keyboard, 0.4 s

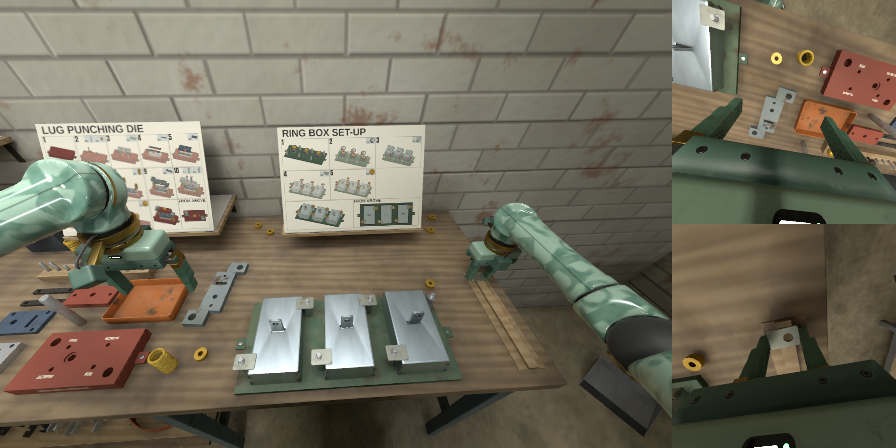R 413 547 407, 0 100 0, 100 0 8, 41. L -337 372 253, -1 100 -1, -100 -1 -6, 110. Base. Camera 570, 0 65 76, 100 0 0

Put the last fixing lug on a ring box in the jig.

R> d1 r11 x10
